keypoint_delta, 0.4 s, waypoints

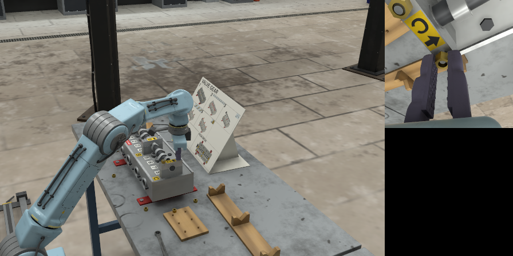R -40 737 1313, -1 100 0, -13 0 99, 12. Base. Camera 922, 1 43 90, 100 -1 0

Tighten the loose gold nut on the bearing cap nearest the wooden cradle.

R506500498482500517518500483 B500500500
